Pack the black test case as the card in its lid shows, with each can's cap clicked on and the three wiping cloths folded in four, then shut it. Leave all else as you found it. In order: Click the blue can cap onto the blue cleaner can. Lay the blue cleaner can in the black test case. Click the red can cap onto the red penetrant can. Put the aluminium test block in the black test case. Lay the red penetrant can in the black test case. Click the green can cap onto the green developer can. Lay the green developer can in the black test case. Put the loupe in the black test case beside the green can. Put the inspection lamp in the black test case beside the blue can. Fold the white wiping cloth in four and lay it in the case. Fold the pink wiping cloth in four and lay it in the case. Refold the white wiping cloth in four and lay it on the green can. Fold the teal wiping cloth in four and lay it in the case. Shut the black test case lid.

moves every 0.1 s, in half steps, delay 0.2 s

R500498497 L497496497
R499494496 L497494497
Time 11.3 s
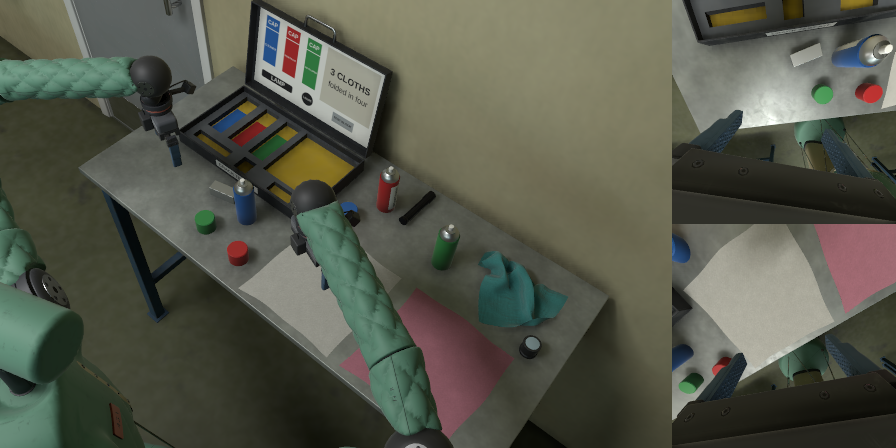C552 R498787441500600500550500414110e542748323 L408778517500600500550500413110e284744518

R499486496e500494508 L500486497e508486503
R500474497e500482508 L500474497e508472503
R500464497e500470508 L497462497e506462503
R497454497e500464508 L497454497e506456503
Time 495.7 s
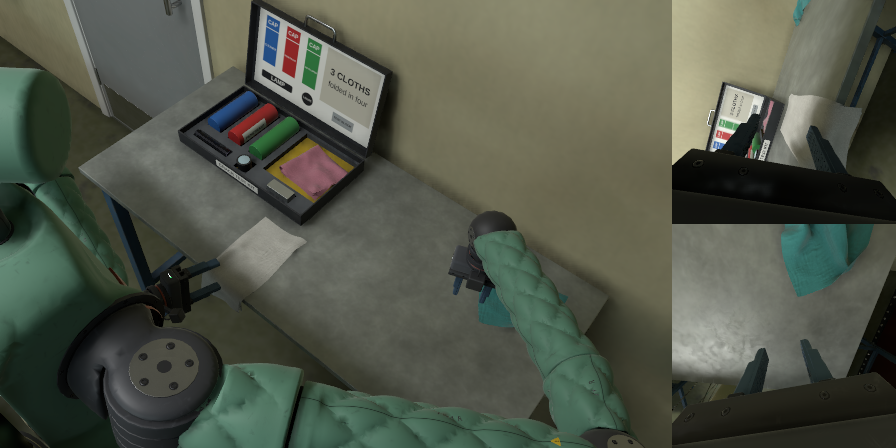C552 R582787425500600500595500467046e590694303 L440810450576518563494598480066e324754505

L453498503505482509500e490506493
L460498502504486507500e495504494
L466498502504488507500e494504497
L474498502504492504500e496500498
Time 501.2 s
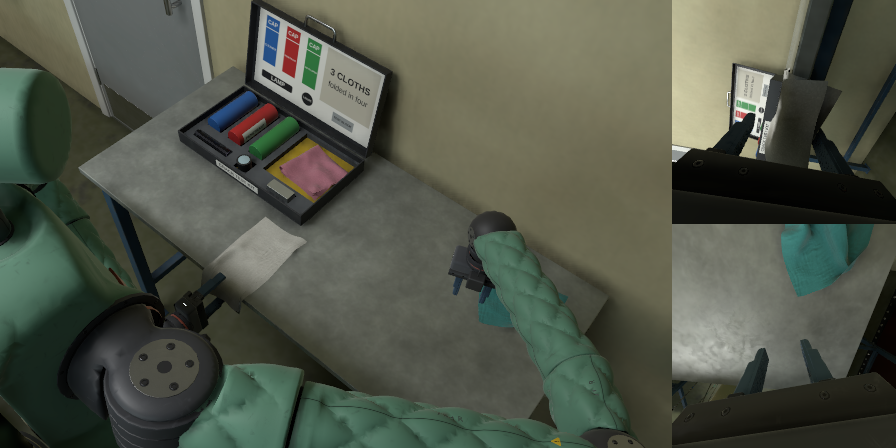C552 R582786425500600500595500467046e590694303 L444831454563500578500600500077e330774491

L488486490
L489484491e501494507
L490482493
L492482491
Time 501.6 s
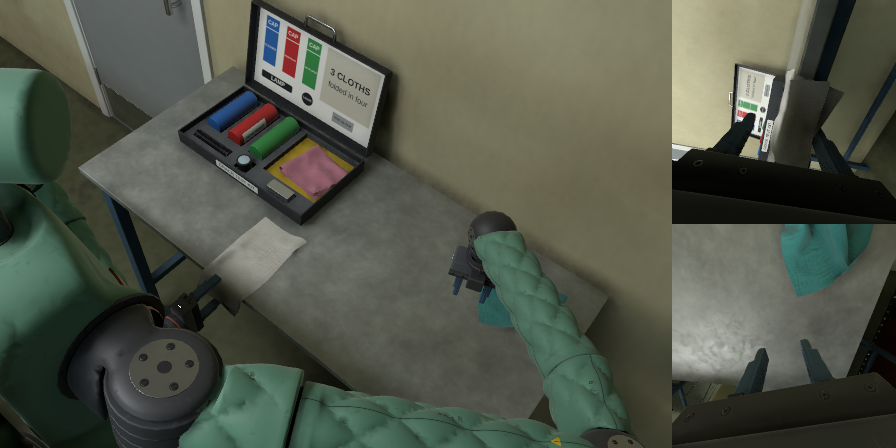C552 R582787425500600500595500467046e590694304 L442828452563500578500600500077e329774491

L492482491
L493482493
L494480497
L494480497
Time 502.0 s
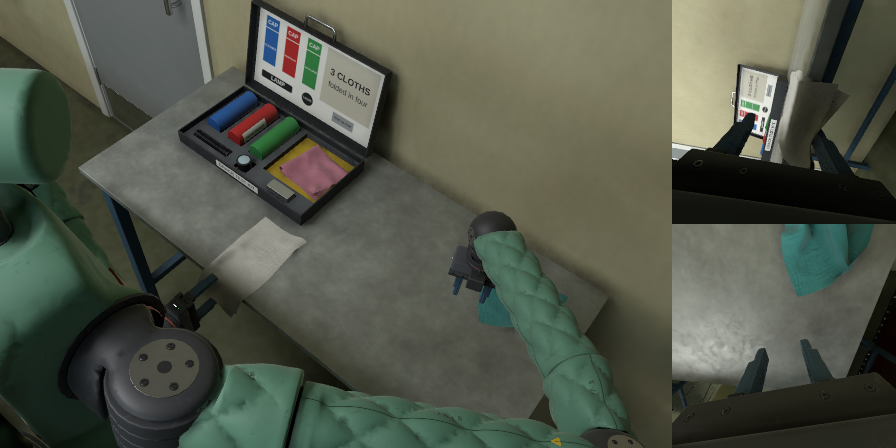C552 R582787425500600500595500467046e590694304 L440825450563500578500600500077e328773491

L496480496
L496484496
L496488498
L497490500
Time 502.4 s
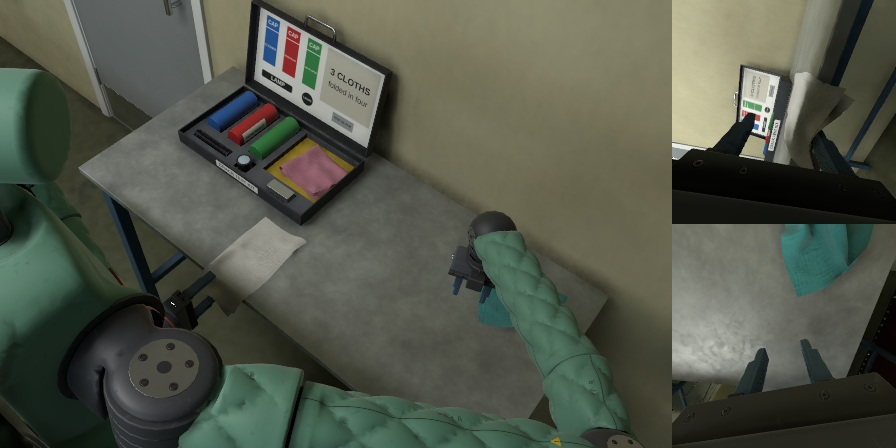C552 R582787425500600500595500467046e590694304 L440821449563500578500600500077e327772491

hold
hold
hold
L497502500500500500495
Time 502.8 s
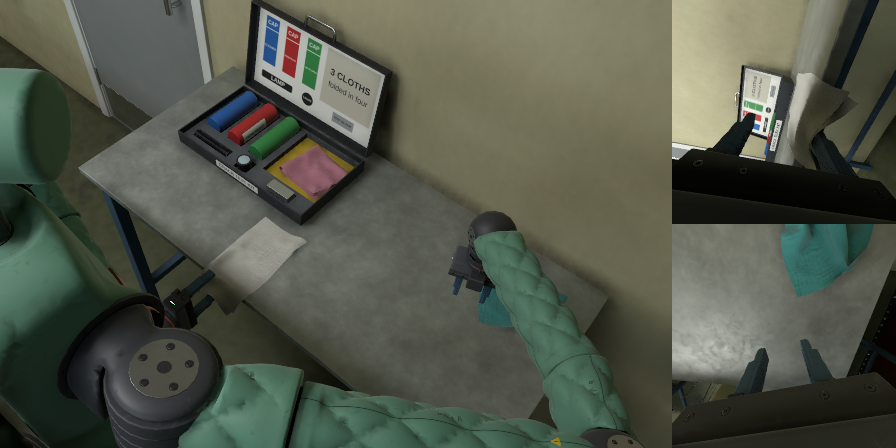C552 R582787425500600500595500467046e590694304 L440820450563500578500600500077e326772492

L497504500
L497506500
L499506499500500500495e510500505
L499506499
L497506500501500499495
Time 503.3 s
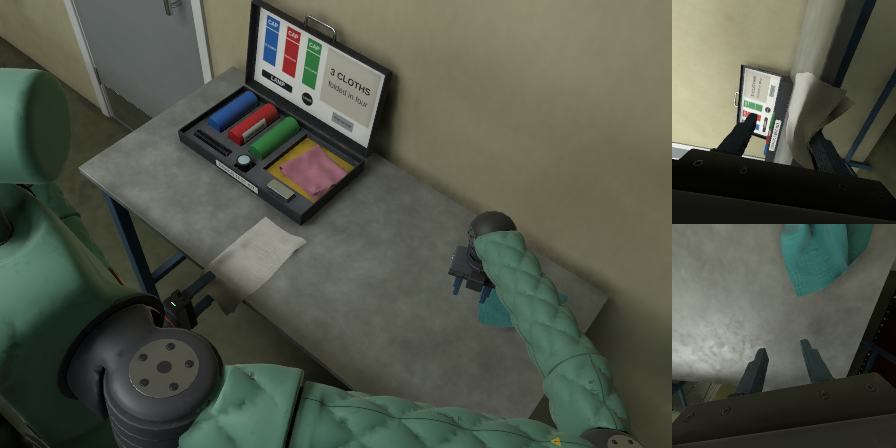C552 R582787425500600500595500467046e590694304 L440822450563500578500600500067e327772491

L497506500
L497506500500500500495
L497506500
L497506500500500500495
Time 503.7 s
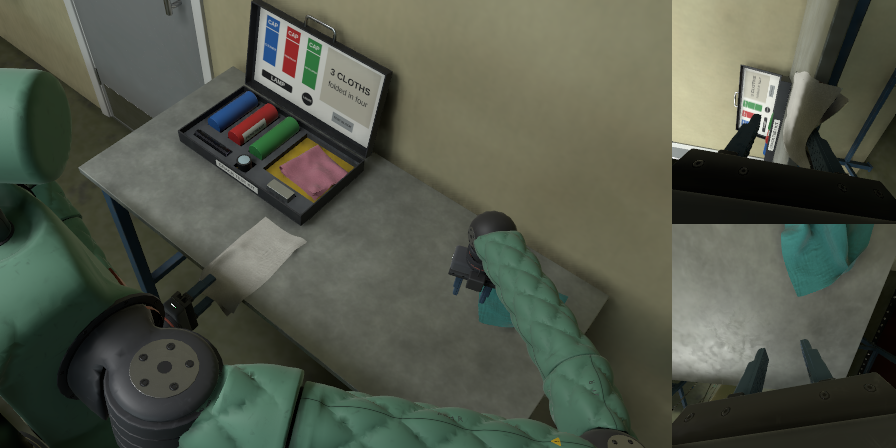C552 R582787425500600500595500467046e590694304 L440823450563499578500600501057e327773491

L499504499
L499506499500500500495
L497506500
L497506500500500500495
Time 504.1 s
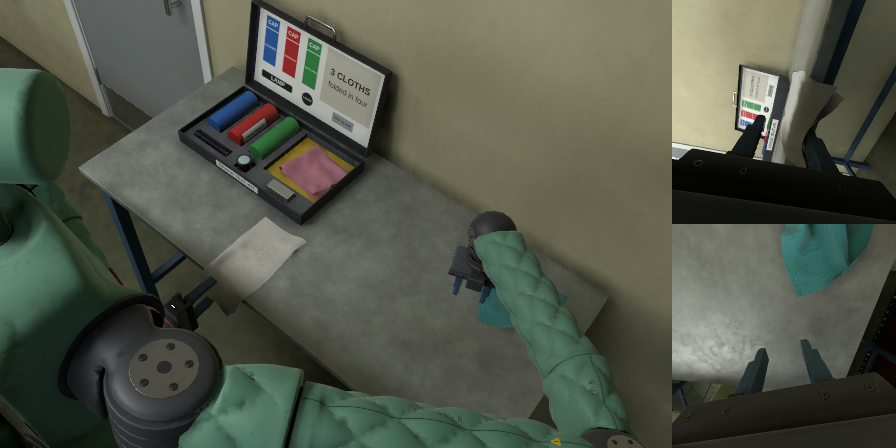C552 R582786425500600500595500467046e590694304 L440825449563500578500600501047e328773491

L497506500
L499506501500500500495
L499504501
L497504500499500499495
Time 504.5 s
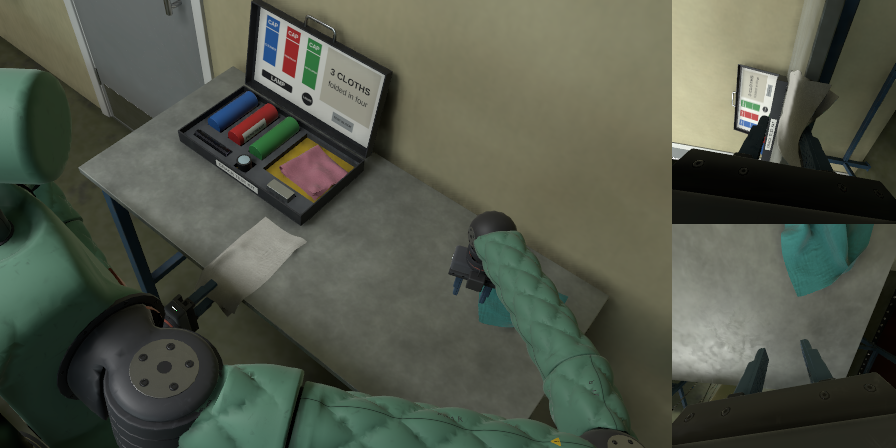C552 R582787425500600500595500467046e590694304 L440827449563500578500600501037e328774490

L497506500
L497506500500500500495
hold
L497500500500500500495
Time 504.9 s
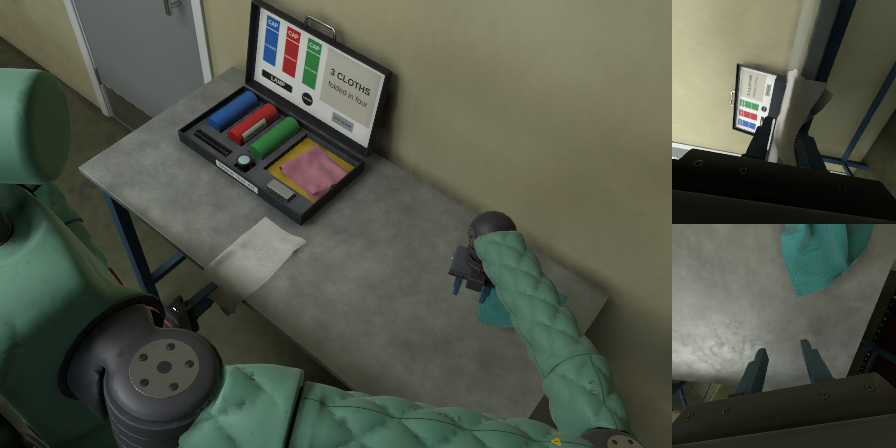C552 R582787425500600500595500467046e590694304 L440828450563500578500600500027e328774490

hold
L499498499500500500495
hold
L497498500500500500495
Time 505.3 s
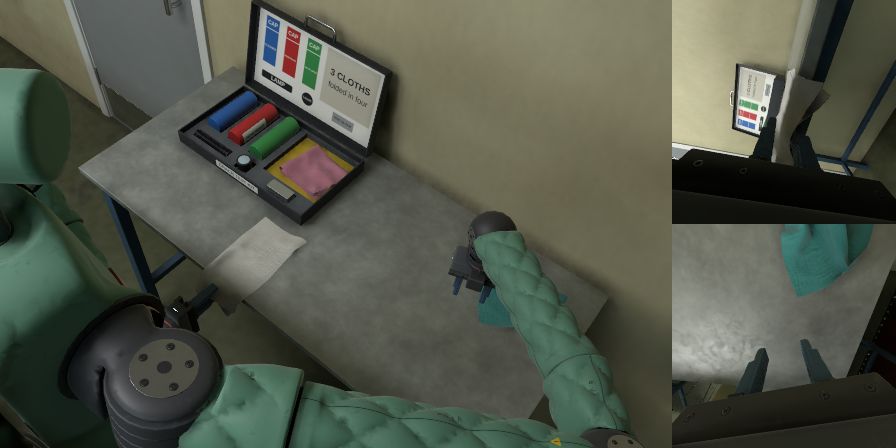C552 R582787425500600500595500467046e590694304 L440828450563500578500600500017e328775490

hold
L497498500501502499497
hold
L497498500500500500497
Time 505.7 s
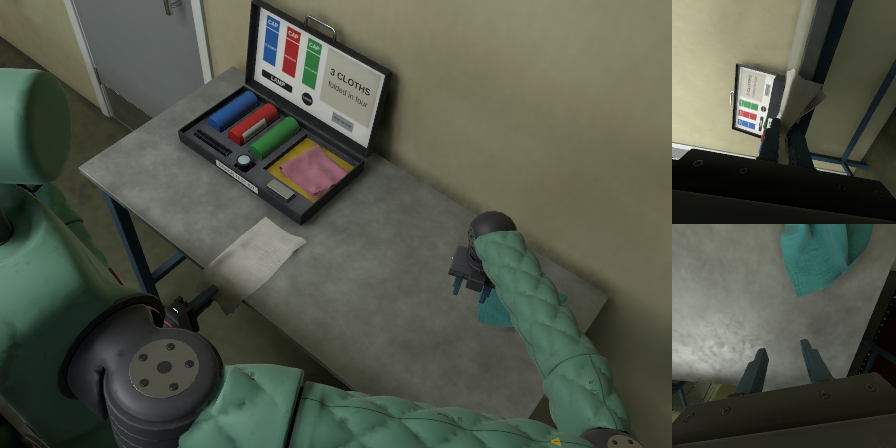C552 R582787425500600500595500467046e590694304 L440828450563500578500600500009e328774490

hold
L499494501497500503497e508494509
L501484504493500504500
L505472509488500508500
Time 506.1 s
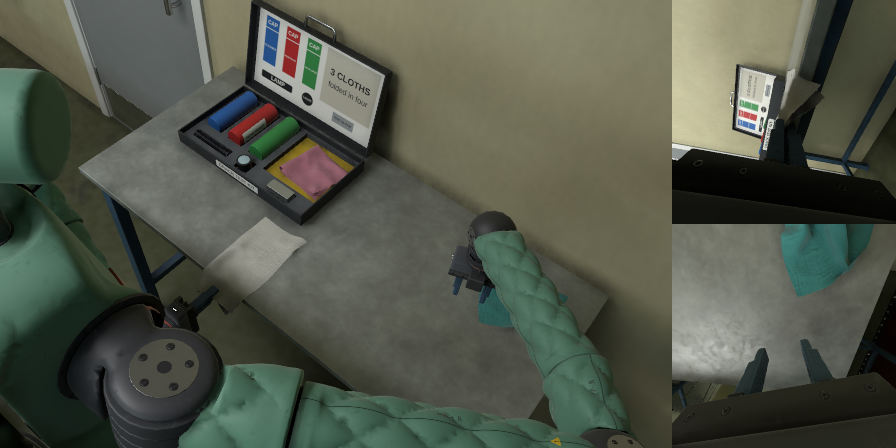C552 R582787425500600500595500467046e590694304 L440828450563500577500600500002e328774490

L508462512484500512505
L511452514481500515500
L514444517477500519500e493460534
L515440519475500520500e499456537
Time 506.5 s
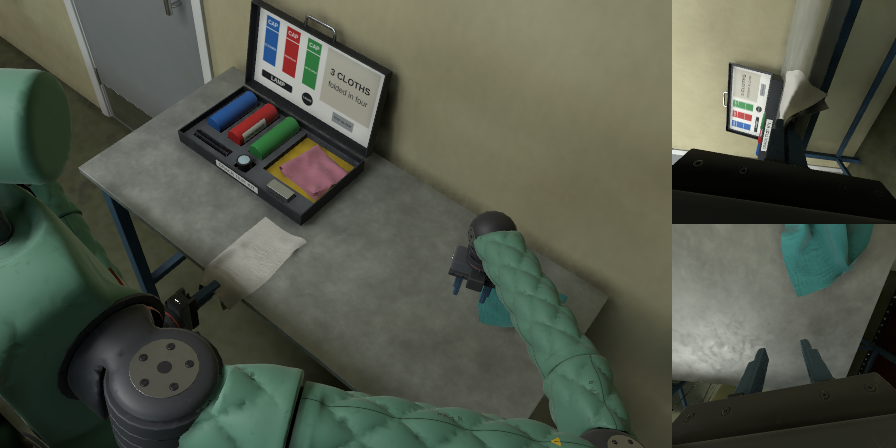C552 R582787425500600500595500467046e590694304 L442822452563512577492599491002e325769494

L514438520474500522500e499454537
L514440520474500519500e499456534
L514440520474500519500e505456534
L514438520475500520500e509456536
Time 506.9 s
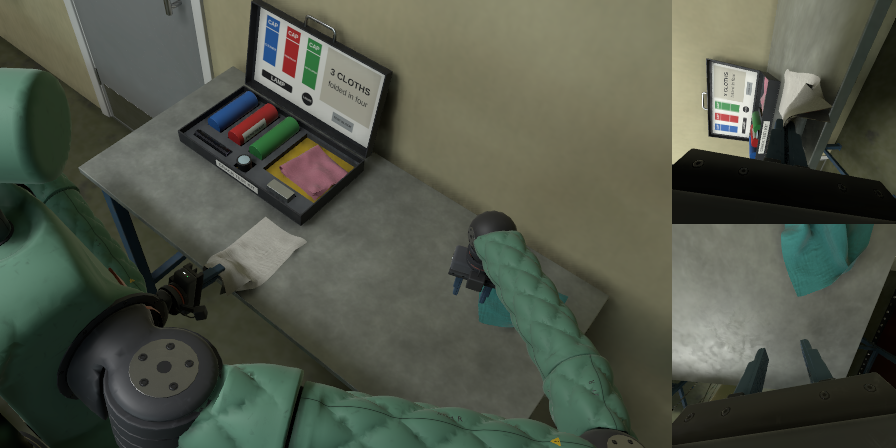C552 R582787425500600500595500467046e590694304 L445810456559535573477594473002e325760501

L516438520474500522500e516454537
L516438523474500522500e519452537
L518434525473500520500e523448539
L518436525473500520500
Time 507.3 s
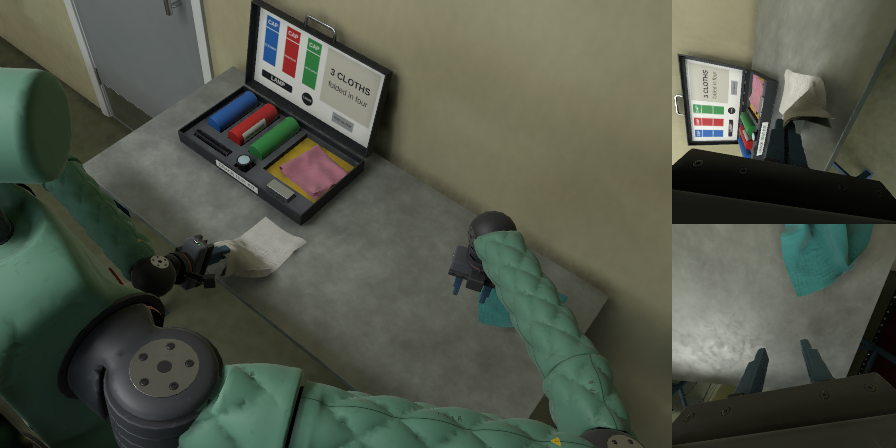C552 R582786425500600500595500467046e590694303 L449798460552556564464583456002e327751508

L518438525475500520500
L518438525475500520500
L518436525474500522500
L518436525474500522500
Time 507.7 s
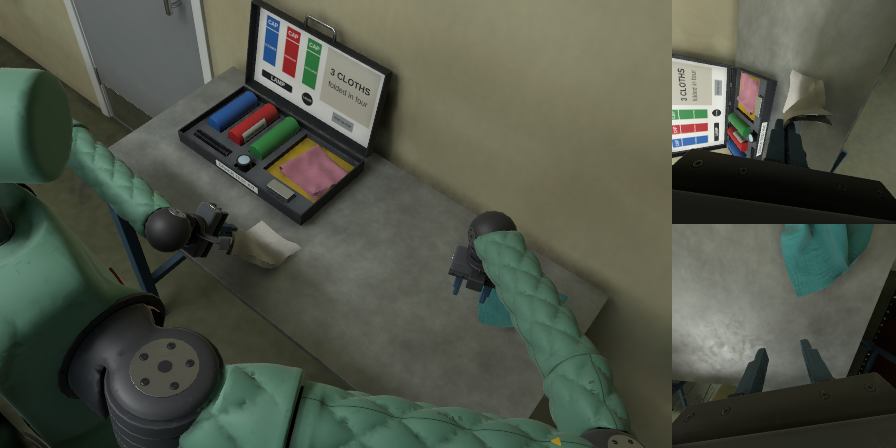C552 R582787425500600500595500467046e590694303 L453785466542575552452567442002e332741515

L518436525474500522500e534446531
L518436525473500520500e536446527
L518436525473500520500
L519440526474500522500
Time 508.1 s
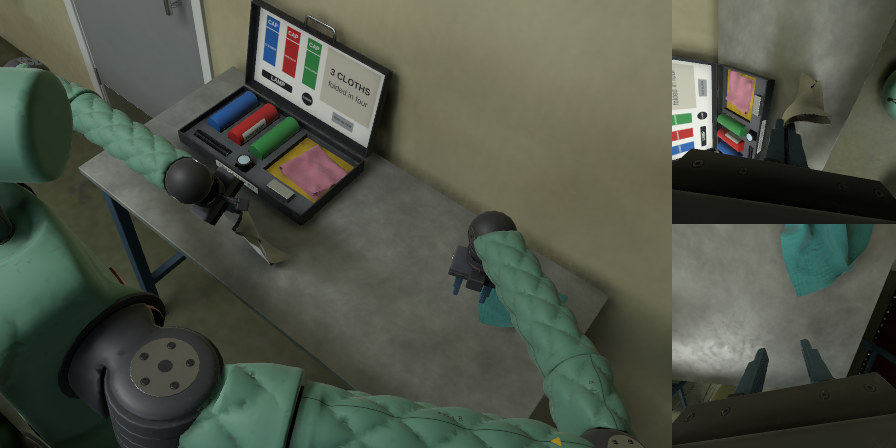C552 R582786425500600500595500467046e590694303 L458772471529589536443546432002e338730522

L522442529474500522500
L525444532477492516500
L526452533483480508500
L526458536489470505500
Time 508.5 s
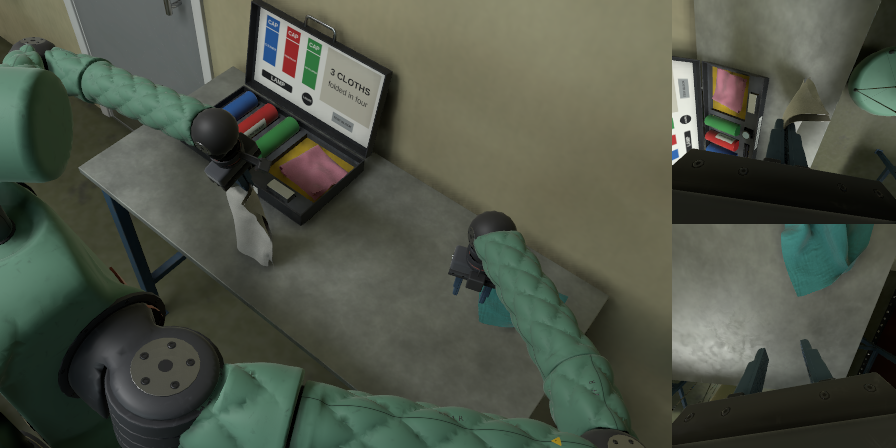C552 R582787425500600500595500467046e590694303 L463759477515597518438523425002e345722526

L527460540490468504500
L530462543490468504500
L533466543490468504500
L533468543491468503500e539472510
